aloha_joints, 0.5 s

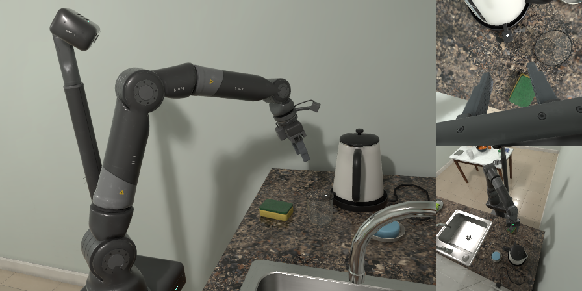R joints -52 16 -4 90 -7 55 23, 476 454 194, 30 17 -94, 48 -87 0, 54. Camera 669 -656 657, -37 86 -35, 93 35 -10
[-0.915, 0.288, -0.072, 1.578, -0.115, 0.953, 0.395, 0.49]

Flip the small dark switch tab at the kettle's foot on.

[-0.916, 0.288, -0.072, 1.578, -0.117, 0.955, 0.396, 0.73]
